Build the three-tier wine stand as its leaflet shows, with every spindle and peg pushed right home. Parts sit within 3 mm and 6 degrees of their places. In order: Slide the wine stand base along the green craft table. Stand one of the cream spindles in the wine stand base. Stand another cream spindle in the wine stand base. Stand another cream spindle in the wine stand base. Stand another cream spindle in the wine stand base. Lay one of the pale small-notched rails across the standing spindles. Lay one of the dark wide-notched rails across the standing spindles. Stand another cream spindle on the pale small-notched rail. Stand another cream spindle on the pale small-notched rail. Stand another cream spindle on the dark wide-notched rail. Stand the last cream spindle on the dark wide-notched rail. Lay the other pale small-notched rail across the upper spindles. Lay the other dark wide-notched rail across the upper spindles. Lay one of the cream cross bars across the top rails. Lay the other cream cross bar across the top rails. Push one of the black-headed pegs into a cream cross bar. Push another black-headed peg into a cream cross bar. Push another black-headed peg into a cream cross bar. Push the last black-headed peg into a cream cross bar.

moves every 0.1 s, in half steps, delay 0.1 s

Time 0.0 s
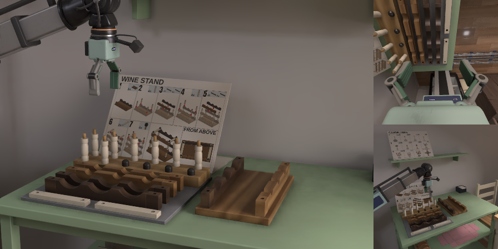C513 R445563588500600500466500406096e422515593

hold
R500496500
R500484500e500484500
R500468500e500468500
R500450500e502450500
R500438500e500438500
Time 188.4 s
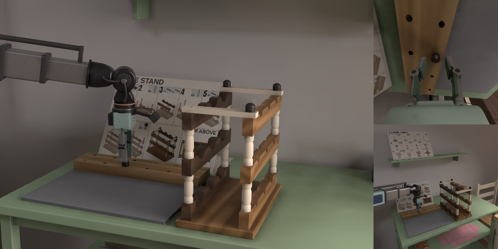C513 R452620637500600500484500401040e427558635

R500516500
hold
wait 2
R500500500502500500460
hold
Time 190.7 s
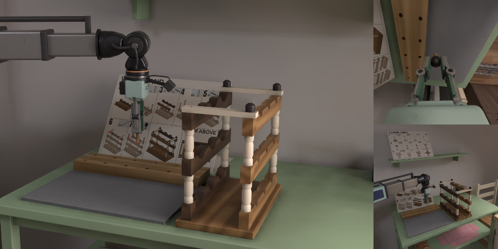C513 R464590615500600501481501402020e439534616

R554422404498504500500
R552422404
R554422404500504500500
R552422404
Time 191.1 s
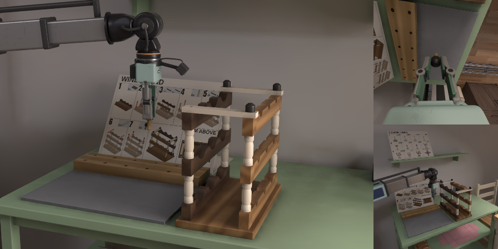C513 R474575596500600500479500402020e451519598

R552420404
R552422406500502500500
R552420406
R554422404498504500500
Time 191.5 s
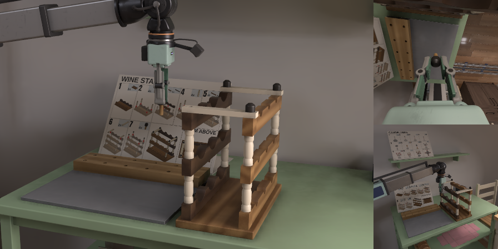C513 R483562580500600501478501402020e460507583

R554422404
R553430402500504502500
R555446402
R549468409500502500500
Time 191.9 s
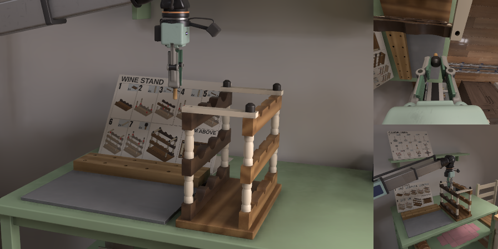C513 R491550565500600500477500403020e468498572

R537502435
R519524464498502500500
R508528485
hold
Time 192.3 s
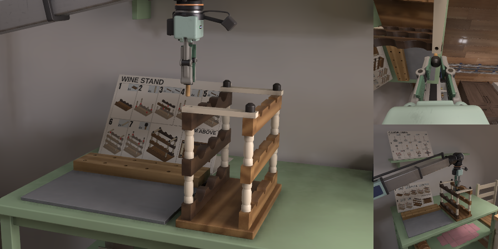C513 R498548553500600500476500403020e475496560

hold
hold
hold
R504502501
R506506501
